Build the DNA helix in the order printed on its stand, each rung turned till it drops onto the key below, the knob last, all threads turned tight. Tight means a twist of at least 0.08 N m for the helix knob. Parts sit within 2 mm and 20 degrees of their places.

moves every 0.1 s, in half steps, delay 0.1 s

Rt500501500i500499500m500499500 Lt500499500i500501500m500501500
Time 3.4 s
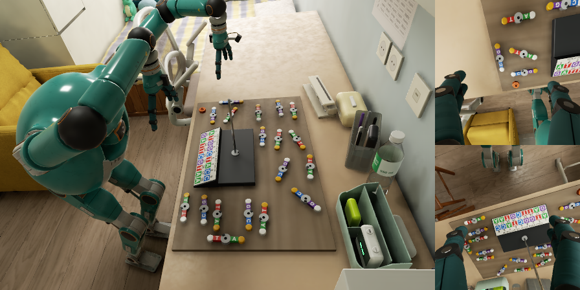C543 R442637440500600501530499595126t500425646i512574647m488574647e419591369 L489651523499600499470499405126t500575645i512426647m488426647e435607572

R495500488t500509500i500491500m500491500 L497500489t500491500i500509500m500509500
R491500470t500512500i500488500m500488500 L492500472t500488500i500512500m500512500
R482500444t500511500i500489500m500489500 L483500448t500489500i500511500m500511500
R476500419t500508499i500490499m500490499 L478500426t500491500i500511500m500511500
R470500402t500507500i500489500m500489500e445512415 L474500412t500493500i500511500m500511500
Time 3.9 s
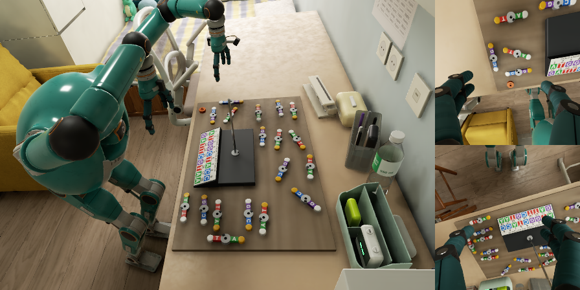C543 R439637433500600501530499595109t500436646i512562647m488562647e416592362 L487651517499600500470499405109t500564646i512437647m488437647e436606570

R468500395t500506500i500489500m500489500e435514414 L472500409t500494500i500511500m500511500
R466500397t500506500i500488500m500488500e430518419 L476498423t500494500i500511500m500511500
R469500402t500507500i500489500m500489500e427520426 L484498445t500494500i500511500m500511500
R476500419t500508500i500489500m500489500 L491500470t500493500i500511500m500511500
R481500441t500508500i500488500m500488500 L495500488t500492500i500511500m500511500
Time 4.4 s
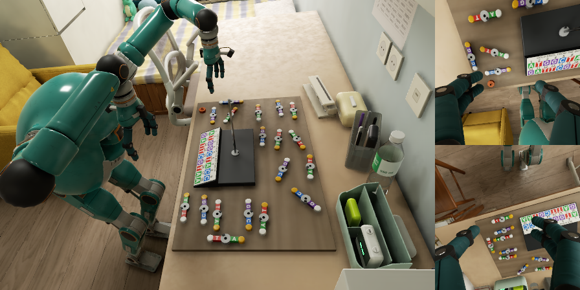C543 R430637403501600501530499595081t500447646i512545647m488545647e398597339 L480651495499600500470500405081t500553646i512455647m488455647e444600561

R490500467t500508500i500488500m500488500 Lt500491500i500512500m500512500
R496500486t500509500i500488500m500488500 Lt500491500i500512500m500512500
Rt500509500i500488500m500488500 Lt500491500i500512500m500512500
Rt500510500i500495500m500495500 Lt500491500i500511500m500511500
Rt500512500i500494500m500494500 Lt500489500i500506500m500506500
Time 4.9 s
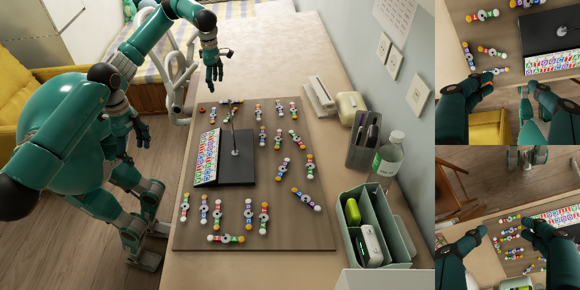C543 R428637396500600501530499595051t500460646i512528647m488528647e391599334 L480651494499600500470500405052t500541646i512471647m488471647e445600560

R502498501t500512500i500496500m500496500 Lt500488500i500504500m500504500e503510503
R499486502i500499500m500499500e517510499 L500488500t500488500e511520504
R499468502499500497500t500506498i500493498m500493498e531516502 L499468502501500498500t500495498i500506498m500506498e518518504
R500456500t500504500i500499500m500499500e534510505 L499454502t500496500i500501500m500501500e518510502
R500452500t500507498i500495499m500495499e531500508 L500450500t500497500e518504497
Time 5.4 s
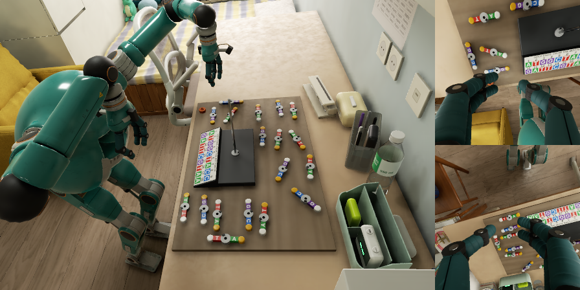C543 R428633397501600500529499596034t500472646i512524647m488524647e394601334 L480647494500600500470500405032t500527646i512477647m488477647e447603560

R500456500t500513497i500491498m500491498e524494510 L500456500e516500495
R503470499t500501500i500501500m500501500e517494507 L500470500i500499500m500499500e512500495
R503490499499500502500e511502504 L503490499499500502500e514518494
Rt500494502e510510503 Le513522494
hold
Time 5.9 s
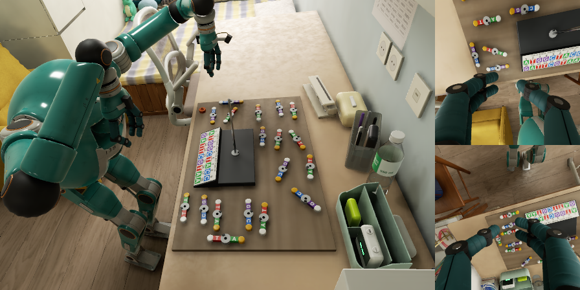C543 R428624396501600500530499595026t500478645i512521646m488521646e400600336 L480638494499600499470499405029t500524646i512477647m488477647e451604559

L500500500
R499496502500500500500
hold
B504503503
B512509511
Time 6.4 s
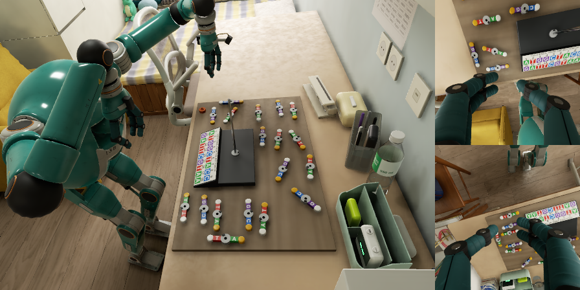C543 R428624397500600500530500595029t500476645i512522646m488522646e401601336 L480638494499600500470499405029t500524646i512477647m488477647e452606559

R504500501 B522517522
L507504504 B532524531
B538529536
B542532539
B542532540
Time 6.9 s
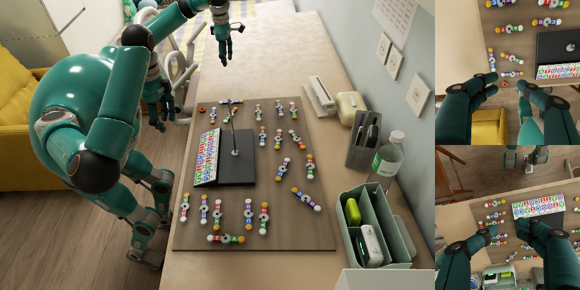C543 R453624412500600500520500598029t500476645i512522646m488522646e427601347 L494638515499600500480499402029t500524646i512477647m488477647e458606574

B539531538
B534527533
B526520526
B517512517
B506505506
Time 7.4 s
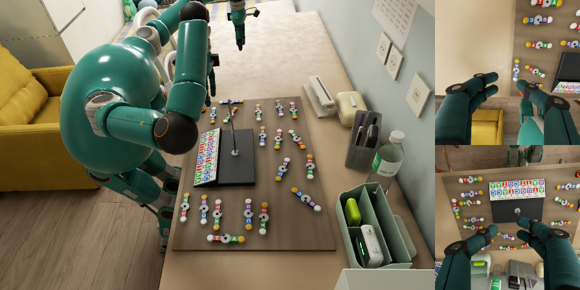C543 R480624434500600500508500600029t500476645i512522646m488522646e466601368 L508638541499600499492499400029t500524646i512477647m488477647e465606597

hold
hold
hold
hold
hold
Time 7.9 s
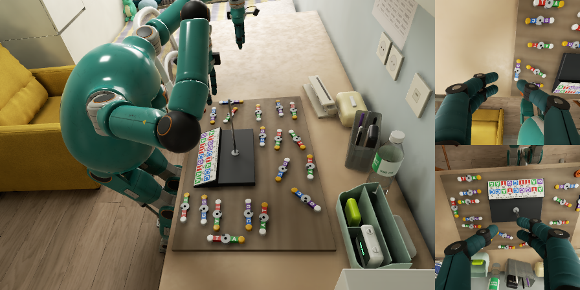C543 R481624435500600500507500600029t500476645i512522646m488522646e468601370 L508638542500600499493499400029t500524646i512477647m488477647e466606599

hold
hold
R524500491e492492493 L494514487500518500500e501494496
R550504480500498500500e481482486 L486532470501538503500e503496497
R579516475500490500500e481478488 L477550453501562503500
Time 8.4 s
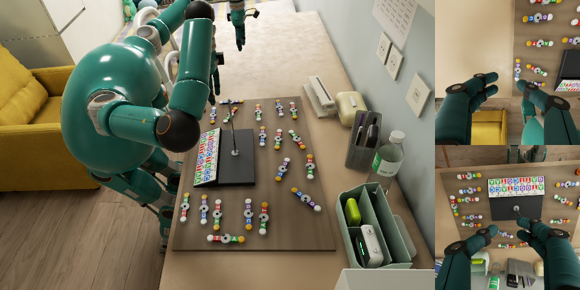C543 R485624434500600500507500600029t500476645i512522646m488522646e468600370 L508640541499600500483500401029t500524646i512477647m488477647e466605598

R599534479501478498500e489480496 L470566438503582503500
R596564501501460496500e504492508 L466578428503592503500
R582588524502442494500e520512517 L464578423503598503500
R570602537504434495500e536538526 L461580425504600501500
R564608542504430495500 L461582425504600501500
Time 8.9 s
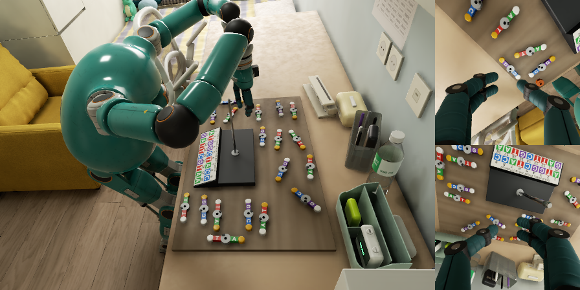C543 R508640434502600501471499596029t500476645i512522646m488522646e467598371 L499660523498600504416501445029t500524646i512477647m488477647e475612592

R563608545504430495500 L463578425504600499500
R563610545505430497500 L461580425503600499500
R561608545505430497500 L464576428503594499500
R561608545505430497500 L468574435503584499500
R559604544507434498500 L477566459501554498500
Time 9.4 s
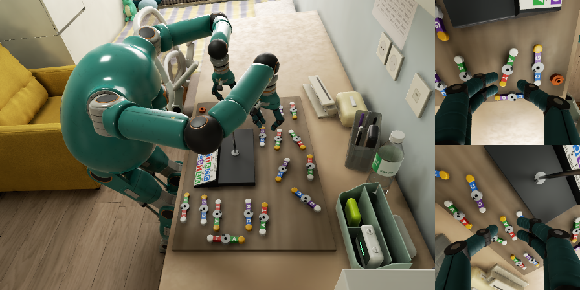C543 R526670446501600507419497558029t500476645i512522646m488522646e479615381 L488681502505600507406502534029t500524646i512477647m488477647e487628575

R552596540505442497500 L488554484499524497500
R533578527503462499500 L497530495
R513560513503482499500
R503534503 L500500500500500500500
R499512502
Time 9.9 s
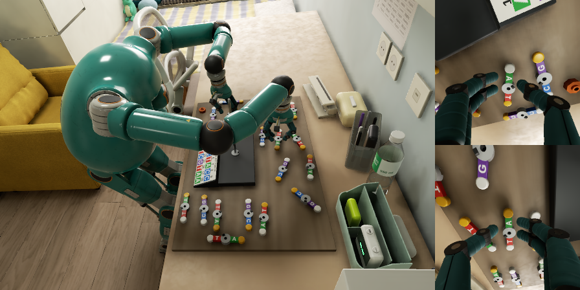C543 R535691452499600509403496525029t500476645i512522646m488522646e484629393 L486691499507600506414503551029t500524646i512477647m488477647e489635570

hold
R499500502
R500502500
R497516501
R496532501
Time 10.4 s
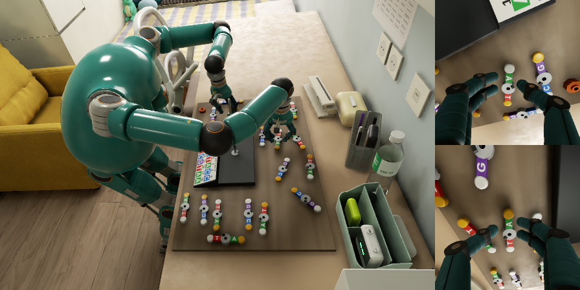C543 R535692453499600510403497525029t500476645i512522646m488522646e484630393 L486691499507600506414503551029t500524646i512477647m488477647e489635570

R496536501
R497532501
R500530500
R500526500
R500514500e501500503
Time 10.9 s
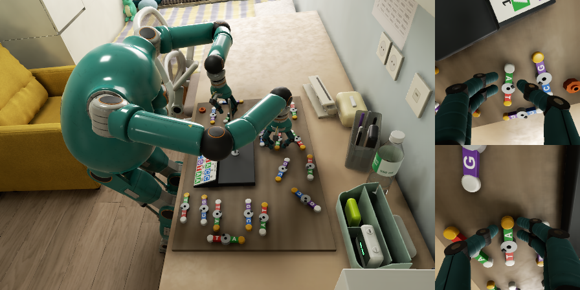C543 R535701453499600510403497525028t500477645i512522646m488522646e483635393 L486691499507600506414503551029t500524646i512477647m488477647e489635570

R497514501t500498501
hold
Ri500501501
R497512501t500502501i500497501m500497500
R497508501t500503501m500496501
R497506501i500496501
R497506501t500505500i500495500m500495500
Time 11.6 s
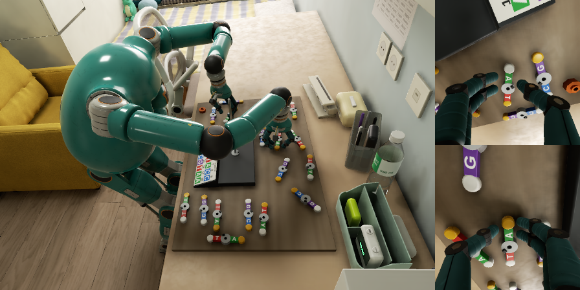C543 R535701453500600509403498525027t500477645i512522647m488521646e484634393 L486691499507600506414503551029t500524646i512477647m488477647e489635570

R497506501t500506500i500494500m500494500
Ri500493500m500494500
Rt500506500i500494500m500495500
Rt500507499i500494499m500494499
Rt500507499i500493499m500494499
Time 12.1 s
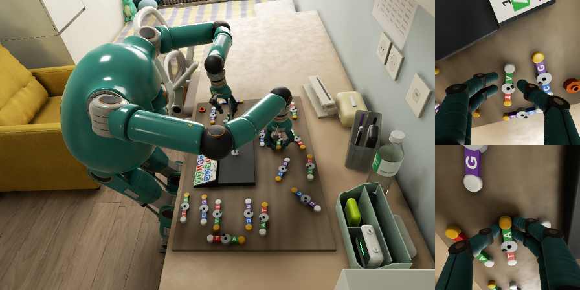C543 R535700453500600510403498525018t500480646i512517647m488514647e484634393 L486691499507600506414503551029t500524646i512477647m488477647e489635570

Rt500508499i500494500m500499500
Rt500503499i500495500
Rt500507498i500498499m500497499
Rt500513494i500494496m500491496
Rt500519492i500490495m500487495
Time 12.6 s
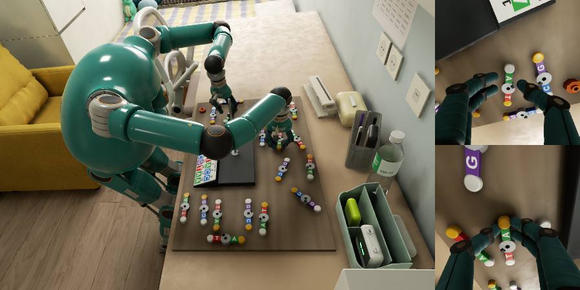C543 R535700453500600510403498525014t500481647i512511647m488512647e484634393 L486691499507600506414503551029t500524646i512477647m488477647e489635570

R496504501t500519492i500489495m500488495
R496482501i500488495
R494456498
R485426489
R469410479499498502500
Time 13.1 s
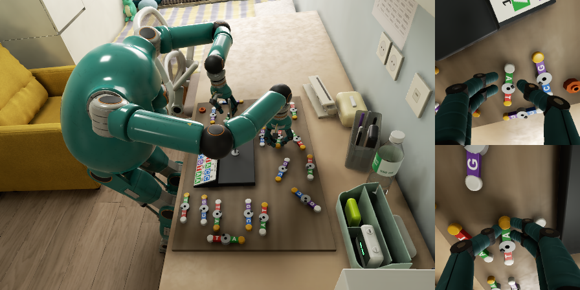C543 R534696453500600510403497525010t500483646i512511646m488510646e484632392 L486691499507600506414503551029t500524646i512477647m488477647e489635570

R459398470e483444455
R450396465e477440448
R448392465499498502500 Le502494501
R446392464
R446390464502498501500
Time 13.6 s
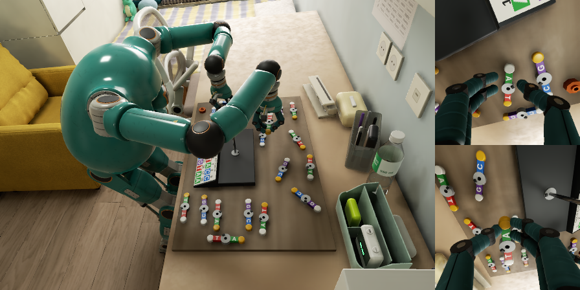C543 R523669445499600509403497524010t500483646i512511646m488510646e478617380 L486691499507600506414503551029t500524646i512477647m488477647e489635570

R446394464501498503500
R448392465499496502500
R448396465e465448472 Le499500502
R448412465
R448430465
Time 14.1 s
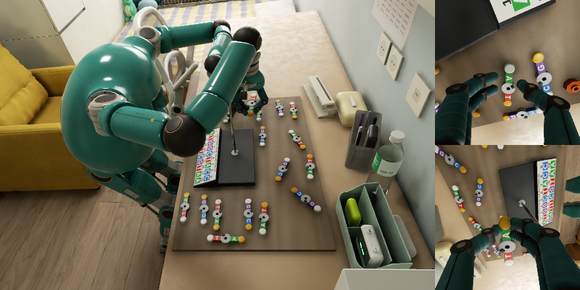C543 R508639435499600510402497521010t500483646i512511646m488510646e469603370 L486691499507600506414503551029t500524646i512477647m488477647e489634570

R452466466499498502500
R461494471
R478504484
R493502496
hold
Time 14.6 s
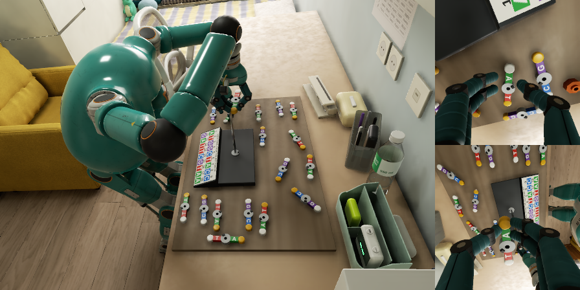C543 R497630427499600510402497520010t500483646i512511646m488510646e460600363 L486691499507600506414503551029t500524646i512477647m488477647e489634570

hold
R494500511 L498516499
R487500521 L498532499
R482500530501500503500 L498534499499498502500
R481500534 L498530499
